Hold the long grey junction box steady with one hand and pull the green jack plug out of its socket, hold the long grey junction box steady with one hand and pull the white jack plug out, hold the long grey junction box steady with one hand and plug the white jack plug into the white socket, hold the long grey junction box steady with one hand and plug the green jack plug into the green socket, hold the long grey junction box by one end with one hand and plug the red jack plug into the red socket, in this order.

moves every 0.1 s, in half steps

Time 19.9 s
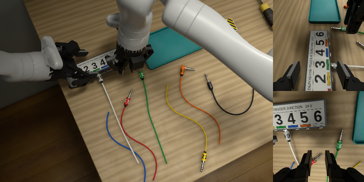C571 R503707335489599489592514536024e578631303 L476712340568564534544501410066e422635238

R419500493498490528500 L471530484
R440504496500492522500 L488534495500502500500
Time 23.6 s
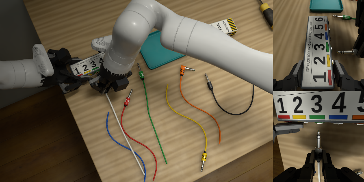C571 R490718324474596487586529542011e581628304 L472718339569564534545500411053e420640238

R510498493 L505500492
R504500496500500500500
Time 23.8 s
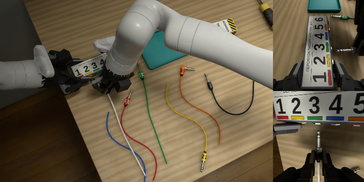C571 R491718324474596487586529542011e583626305 L472718338569564534544500410053e420639237

hold
hold
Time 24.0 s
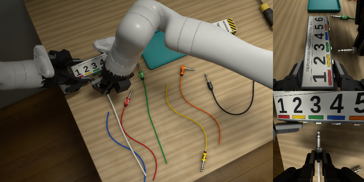C571 R490717323474596488586529542011e583625304 L472718338569564534544500410053e420639237

R500502500
L500500500500500500513
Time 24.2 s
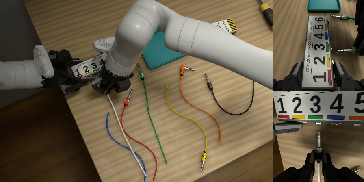C571 R490717323474596487586529542011e583625304 L472718338569564534544500410053e420639237

hold
hold
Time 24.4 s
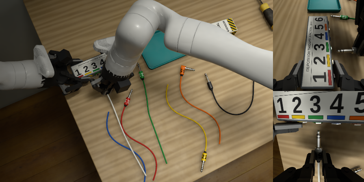C571 R490718323474596487586529542011e583625304 L472718338569564534544500410053e420639237

hold
hold
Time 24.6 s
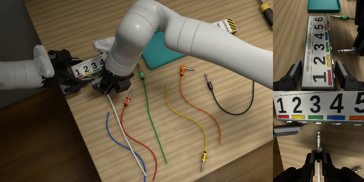C571 R490718323474596487586529542011e583625304 L472718338569564534544500410066e420639237

hold
R504500502 L504500502
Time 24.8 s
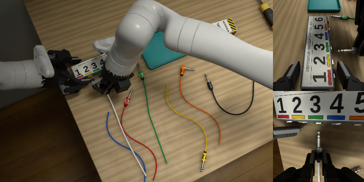C571 R491718323474596487586529542011e583625304 L472718338569564534544500410066e420639237

R521500511502500500500 L521500509
R540500523506502502500 L541500519
